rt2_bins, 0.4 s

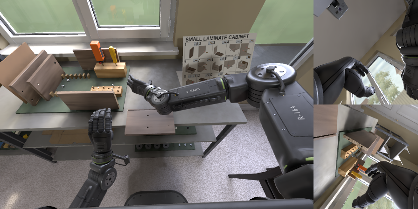R 586 54 927, 97 -5 -26, 5 100 0, 70, tips 13 -2 104, 18 81 105, 4 81 105, -10 82 102, -24 82 89. L 380 151 968, 99 1 15, 14 13 -98, 37, tips 12 -15 105, 18 -64 105, 3 -64 105, -10 -64 102, -23 -66 91. Base. Head -2 52. Camera 128 -3 1343, 61 -2 -79, -4 -100 0

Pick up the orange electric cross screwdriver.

0 128 128 128 128 128 128 34 128 128 128 128 128 128 128 128 128 128 128 128 128 128 128 128 128 128 128 128 128 140 128 128 128 128 128 128 128 128 128 128 128 128 128 128 128 195 197 128 128 128
